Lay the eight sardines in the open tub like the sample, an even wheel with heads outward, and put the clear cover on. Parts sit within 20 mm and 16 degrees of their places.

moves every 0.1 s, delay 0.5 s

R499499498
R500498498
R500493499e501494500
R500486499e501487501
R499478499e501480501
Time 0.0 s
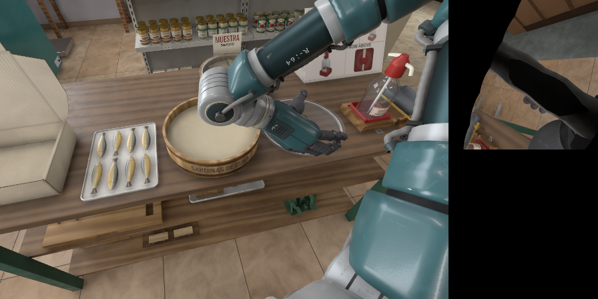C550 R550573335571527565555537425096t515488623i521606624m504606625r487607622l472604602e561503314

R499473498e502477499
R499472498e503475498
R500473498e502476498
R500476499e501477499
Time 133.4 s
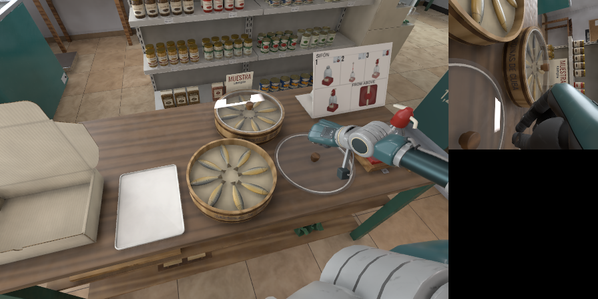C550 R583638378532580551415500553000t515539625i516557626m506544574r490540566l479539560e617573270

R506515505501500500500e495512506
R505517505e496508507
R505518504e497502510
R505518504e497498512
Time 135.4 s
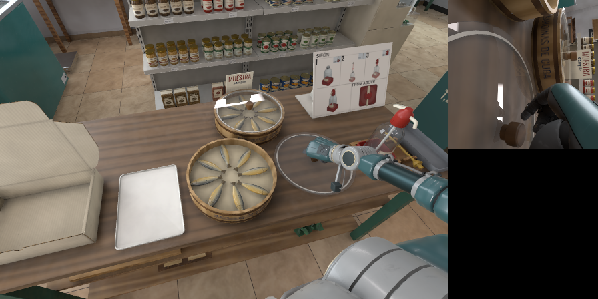C550 R590664384532579552415500552028t515517625i515577626m506544574r490540566l479539560e612585278

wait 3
R499500498t500506500i500496500
R500501498t500507500i500495500
Rt500507500i500494500
Rt500505500i500494500
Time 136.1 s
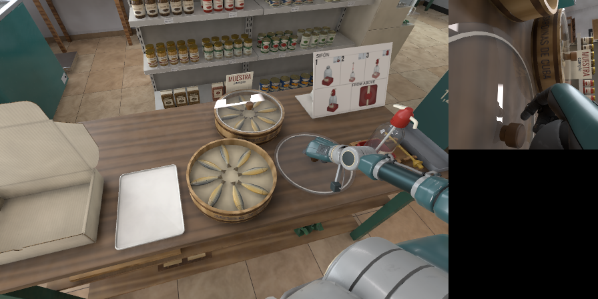C550 R590664385532579552415500552028t515517625i515577626m506544574r490540566l479539560e612584278

Rt500505500i500494500
Rt500500499i500494500
Rt500501499i500498499
Rt501509498i501492498m500500499r500501499l500500499
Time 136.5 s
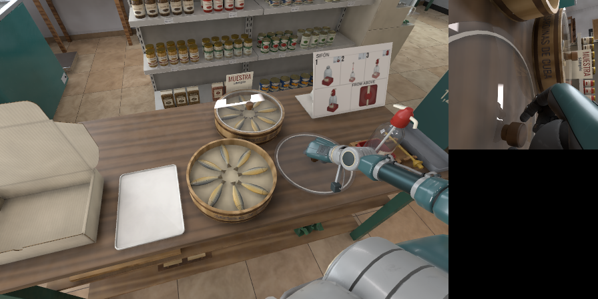C550 R590665384532579552415500552021t515522625i515573626m506544574r490540566l479539560e612585278

Rt501516496i502486496m500500497r500500497l500500497
Rt501521495i502482495l501500497
Rm500500497r500500497
Rt501519495m500500497r500500497l501501497
R498498498m500500497r500500497
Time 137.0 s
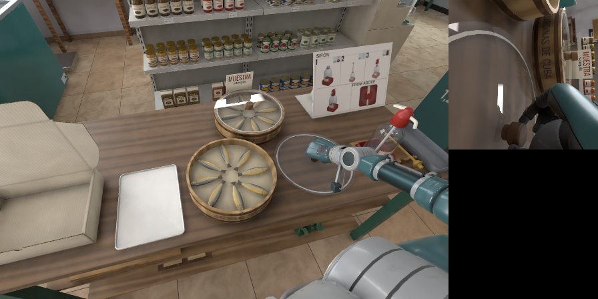C550 R590665384532579552415500552016t515524624i515568625m506544574r490540566l479539560e612585278

Ri503482494m500500497r500500497l500500498
Rm500500497r500500497l500500498
R498495498
R498490498m500500497r500501498l500501498
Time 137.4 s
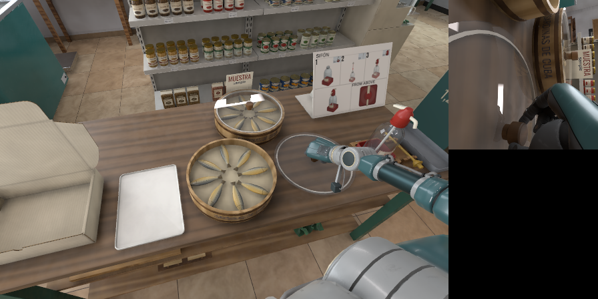C550 R590665384532579552415500552013t515527624i515567625m507544571r490540563l479539557e611585278

R499481499
R499473499
R498464498m500501498r499501499l500501499
R497457498
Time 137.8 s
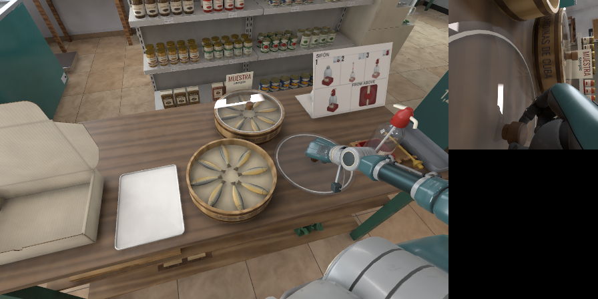C550 R590665384532579552415500552013t515527624i515567625m507544567r491540559l479540553e612585278

R492454497e505500483
R486455495r500501499e502509483
R475464491
R462479488
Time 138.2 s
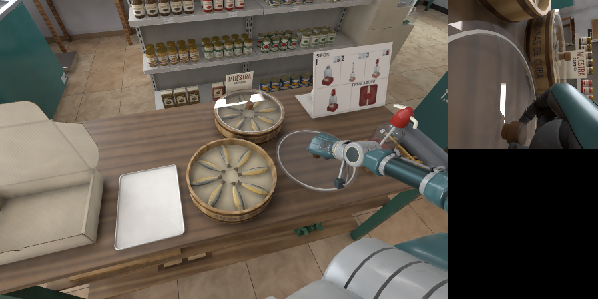C550 R590658384532579552415500552013t515527624i515567625m507544564r491541558l479541552e613580278

R453493485500501500500
R449498485
R449498484
R449498484
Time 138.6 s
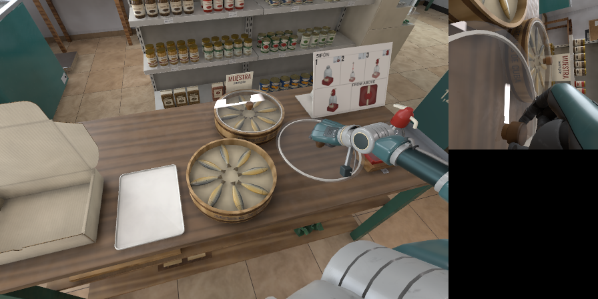C550 R588642383532579552415500552014t515527624i515567625m507545563r490542557l478541551e615579272

R449498484
R449499484
R450499484
R450498483501499500500
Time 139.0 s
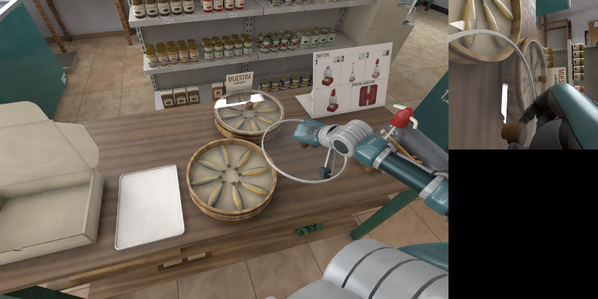C550 R569638378532579551415500553014t516527624i515567625m507545563r490542556l478541551e614584270

R450498483
R449498483e473533513
R449499484e469534513
R449499484
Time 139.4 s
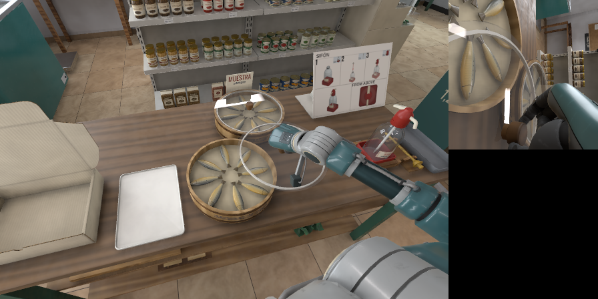C550 R549638372533579551415500553014t516527624i515567625m507545563r490542556l478541551e610592274

R453498485
R457499486
R466502488
R476507491
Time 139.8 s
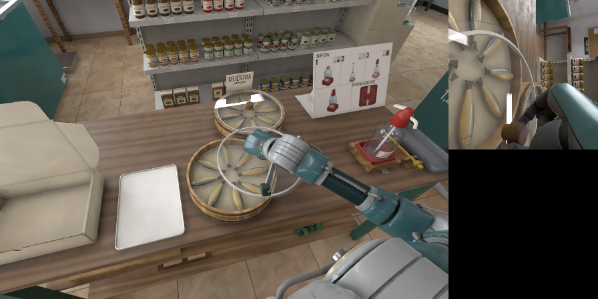C550 R529637366532579552415500553014t516527624i515567625m507545563r490542556l478541551e601603279

R487508494
hold
hold
R500499499
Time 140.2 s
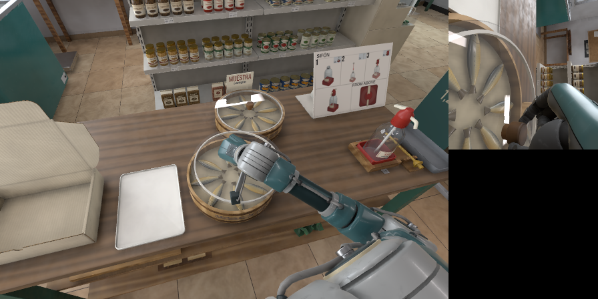C550 R511638360532579552415500553014t516527624i515567625m507545563r490542556l478541551e587616284

hold
hold
R500502498498500500500
R501506498496500499500
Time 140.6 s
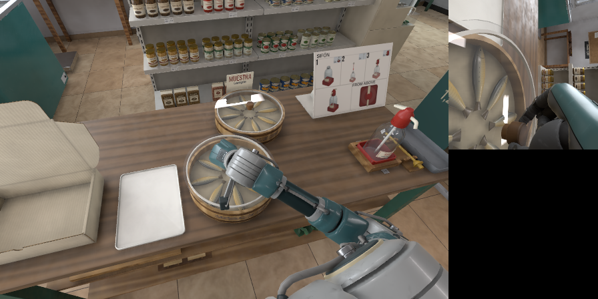C550 R506640359532579552415500553014t516527624i515567625m507545563r490542556l478541551e582620284

R501507500496500499500t500519495i503482495r500501499
R500506501497500500500
R499506501498500500500
R499505501
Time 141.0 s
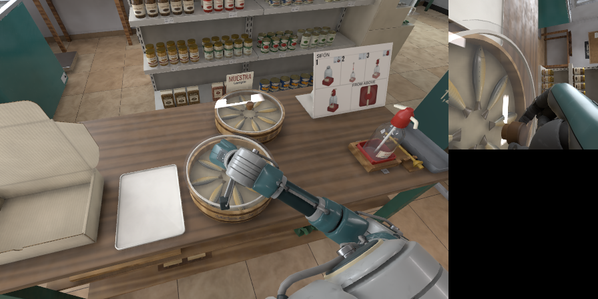C550 R506640359532579552415500552014t516527624i515567625m507545563r490542556l478541551e582620284

R500503503
R500501504
R499502502502500500500
R498504498504500500500
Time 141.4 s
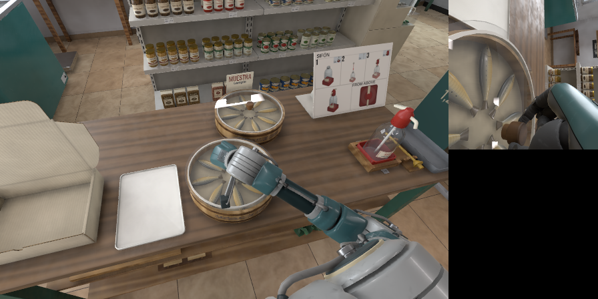C550 R507644359533582548415503552014t515527624i516567625m507545563r490543556l478541551e582620285

R498506496505500499500
R498506496504500499500
R499504497
R499502498501500500500
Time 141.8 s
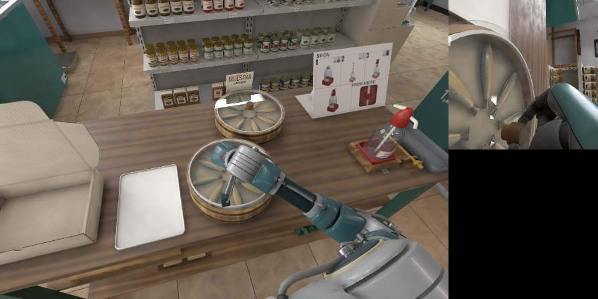C550 R507646361533582547415504552014t515526625i516566625m507545563r490543556l478541551e581620286

R499500498
Rt502520494i502485495
hold
R499499499
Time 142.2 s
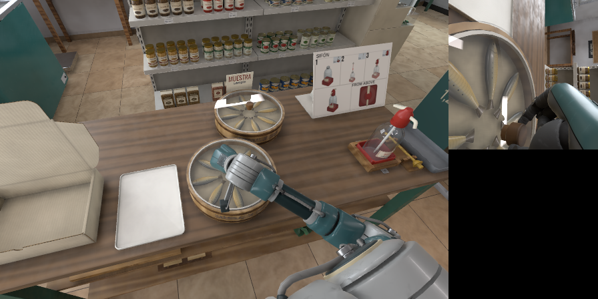C550 R507648361533579551415502553015t515525625i516566625m507545563r490543556l478541551e581621283

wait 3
Rt502513497i501491498
Rt500502500i500498500
Rt500499500i500501500
Rt500499500i500501500
Rt500499500i500502500
Rt500498500i500503500
Rt500493499i500507500m500499503r500498502l500499502
Rt501495499m500499506r500499504l500499503
Rt500498499i499505500r500497505l501497504
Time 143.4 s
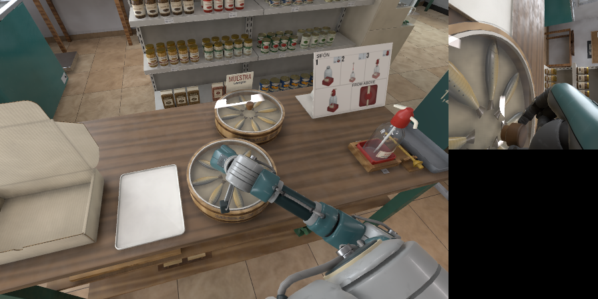C550 R507648360533579552415501553017t514524625i516566625m507545563r490543556l478541551e581621283

Rt500501500m499500506r500499506l501499505
R500497499t500501500m499500505
R499488499m500500505r500501503l500500503
R499477499m500500502r500500502
R502467497m500500501r500500502l500500502
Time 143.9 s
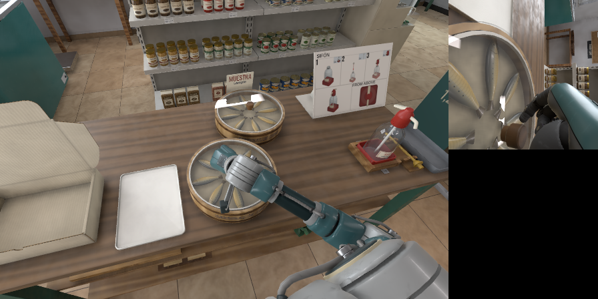C550 R507648360533579552415501553026t515517624i516574625m507544567r490541559l478540553e581621283

R509462495
R521459492m500500501
R531462488500501500500
R538466486
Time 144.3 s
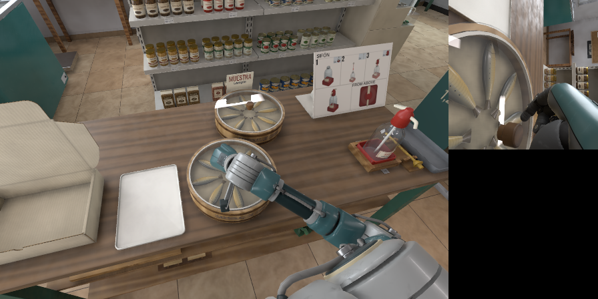C550 R506645361533579552415501553026t515518624i515575625m506544573r490541564l479539558e581621283

R537471486
R532476488
R523482490
R512490494
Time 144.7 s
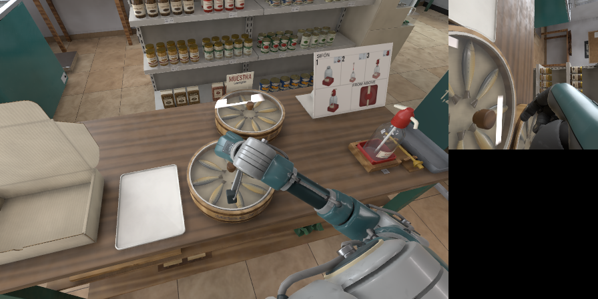C550 R512630358533579552415501552026t515518624i515575625m506544574r490540566l479539560e586616287

hold
hold
hold
hold
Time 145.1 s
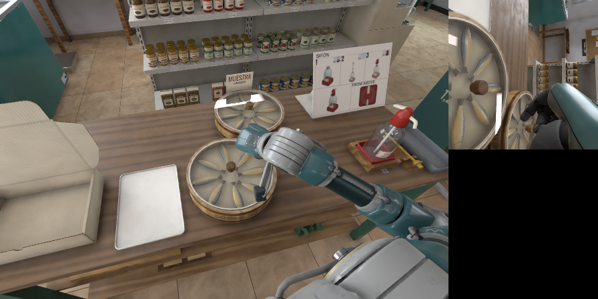C550 R526619354533579552415501553026t515518624i515575625m506544574r490540566l479539560e600604282

hold
R500500499
R501501500
hold
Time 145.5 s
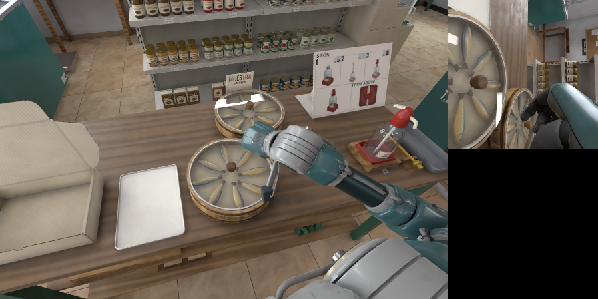C550 R528618353533579552415501553026t515518624i515575625m506544574r490540566l479539560e603601280

hold
hold
hold
hold
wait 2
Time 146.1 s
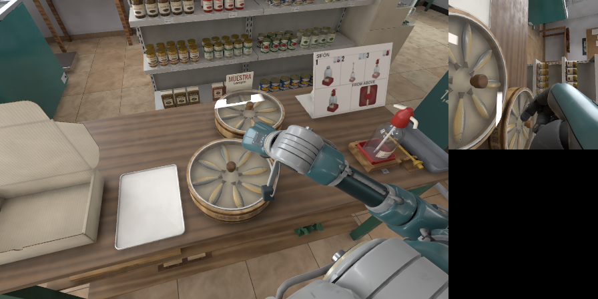C550 R529618353534579552415501553026t515518624i515575625m506544574r490540566l479539560e603601280

hold
hold
hold
hold
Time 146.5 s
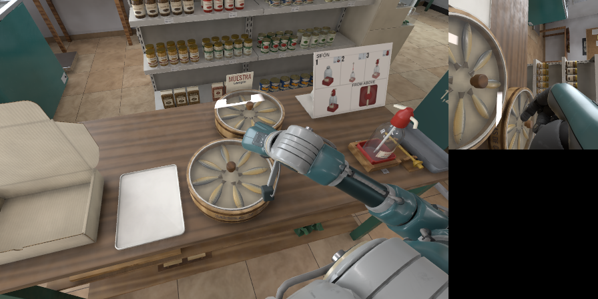C550 R529618353534579552415501553026t515518624i515575625m506544574r490540566l479539560e603601280

hold
hold
hold
hold
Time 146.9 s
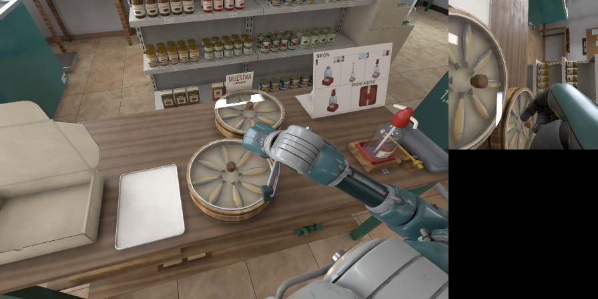C550 R529618353534579552415501553026t515518624i515575625m506544574r490540566l479539560e603601280

done
